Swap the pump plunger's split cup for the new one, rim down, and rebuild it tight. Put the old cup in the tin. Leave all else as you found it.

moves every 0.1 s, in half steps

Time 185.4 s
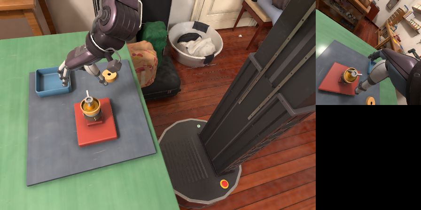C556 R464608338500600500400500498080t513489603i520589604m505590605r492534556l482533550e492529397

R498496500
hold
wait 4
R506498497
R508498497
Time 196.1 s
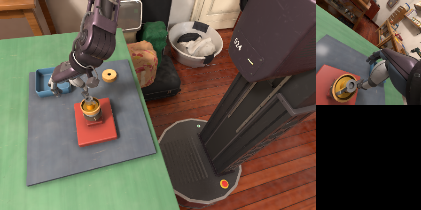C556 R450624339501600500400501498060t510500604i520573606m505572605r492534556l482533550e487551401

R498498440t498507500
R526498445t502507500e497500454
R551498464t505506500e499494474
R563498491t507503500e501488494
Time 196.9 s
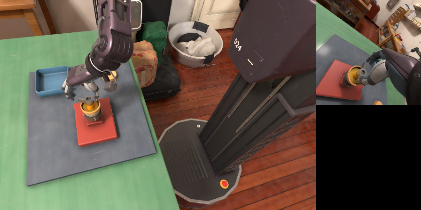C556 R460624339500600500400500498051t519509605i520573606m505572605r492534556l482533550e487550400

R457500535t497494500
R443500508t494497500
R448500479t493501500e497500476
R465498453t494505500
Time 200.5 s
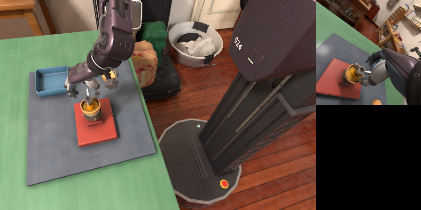C556 R462624339500600500400500498043t513511605i520568606m505566605r492534556l482533550e487549401

R520502480t500504500i500496500m500495500
R513500487t500504500i500495500m500495500
R507500491t500504500i500495500m500495500
Rt500504500i500494500m500495500
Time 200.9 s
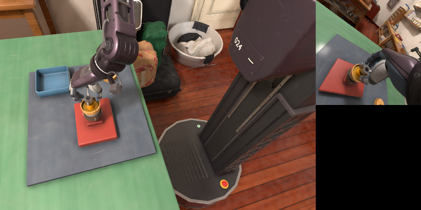C556 R464624337500600500400500498032t513516605i520562606m505559605r492534556l482533550e487550398

Rt500504500i500494500m500495500
Rt500505500i500494500m500495500
Rt500505500i500494500m500495500
Rt500505500i500494500m500495500
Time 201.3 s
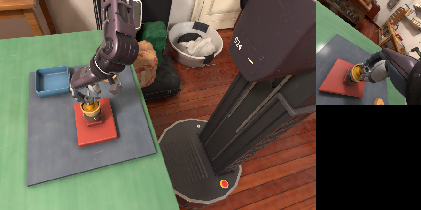C556 R464624337500600500400500498020t513521605i520555606m505554605r492534556l482533550e487550398

Rt500505500i500494500m500499500
Rt500505500i500493500m500501500
Rt500504499i500497499m500497499
Rt500509498i499495498m500494498r500500498l500500498
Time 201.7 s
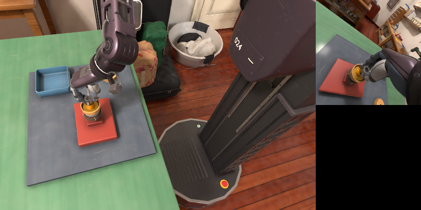C556 R464624337500600500400500498017t513523605i520553606m505553606r492534556l482533550e487550398

R502498500500478500500t501507498m500495499e503488512
R502498500500436500500t501508498i499495498r500500497l501500498
R504492500500428502500t501510497i499494498m500495498l501500498
R504480500500456502500t501511497r500500498
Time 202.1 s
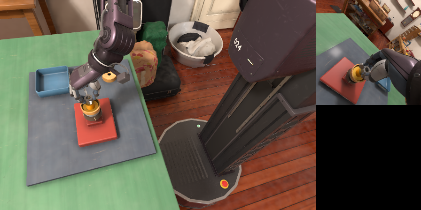C556 R464623337500600500407500463016t513524605i520552606m505553606r492534553l483533547e488548405

R504478498500486500500t501512496i499493497m500494497r500500498l500500498
Rr500500498l500500498
R502496498r500500498
Ri499494498r500500498l500501498
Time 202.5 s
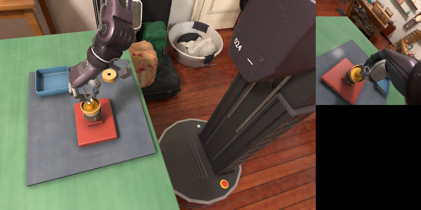C556 R464621336500600500408500461015t513524604i520552605m506552605r492534550l482533546e488546406

hold
Rr500501498l500501498
hold
R505494491
R512484481
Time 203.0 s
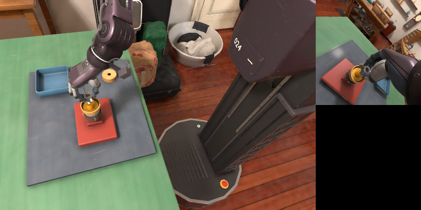C556 R464621336500600500408500461015t513524604i520552605m506552605r492535548l482534543e488546406

R524482457r499501499l500501499e496488464
R537488432e493492436
R543500417e493500418
R545512415e497508412
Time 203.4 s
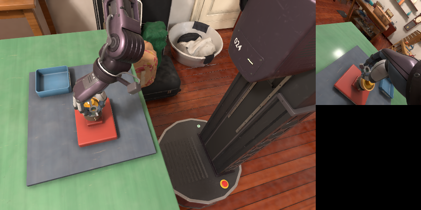C556 R471619322500600500408500461015t513524604i520552605m506552605r491535547l482535542e487544394

R540534427
R534560440
R523584455e499578452
R515596472t501513496r500501500
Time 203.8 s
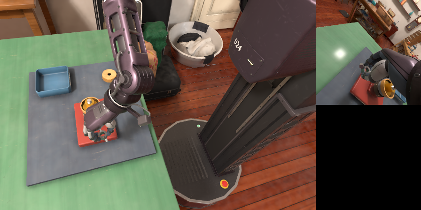C556 R476632311500600500408501461015t513524604i520552605m506552605r491536547l482535542e487554380

R510602485t501515495i499493498m499493497e506600481
R505600491e511604493
R504590498e514588497
R504570500t501514496e514568499
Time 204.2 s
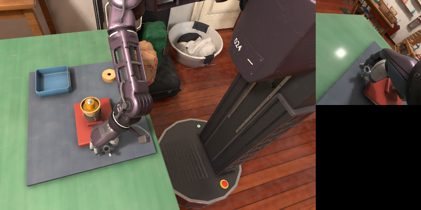C556 R477652310500600500408501461015t513525604i521552605m505552605r491536547l482535542e489573378

R502546500e511548507
R502528500e509536507
R502516500t501507498i499496499m500496499e506524503
R502508500t500501500i500501500m500500501
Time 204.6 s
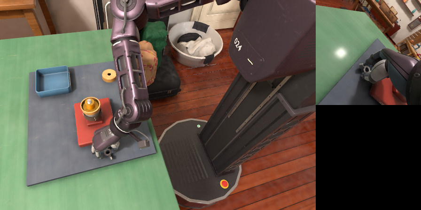C556 R477657309500600500408500461015t513524604i520552605m505552605r491536547l482535542e491581378

Rt500498500i500503500m500502500
Rt500496500i500505500m500505500
Rt500492500i500509500m500510500r500500501l500500501
Rt500491500i500510500m500510500r500498505l500498504
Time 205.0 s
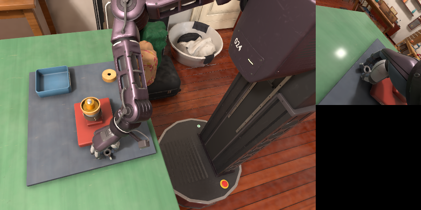C556 R477657309500600500408500461021t513522604i520556605m505556605r491536547l482535542e491581379

Rt499490500i500510500m500510500r500499503l500499503
R502500500t499488500i499511500m501510500r500498505l501498505
R502478500t499475499i499523499m501522499r500499504
R502450500t500473498i498525498m501524498r500499504l501499503
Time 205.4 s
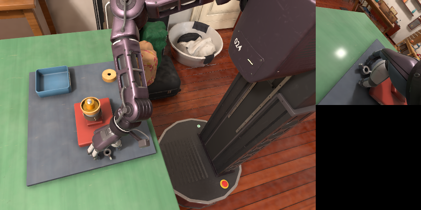C556 R477655309500600500408500461062t512502604i520577605m506576605r491534554l482533548e490581379

R500416502t500489500i500511500m500511500e483444514
R498394504500502500500t500502501i501499501m500499501l500500501e482430518
R495382513500506500500i501494502l500500501e482406520
R490388523500510500500t500505501m500496501e488398517
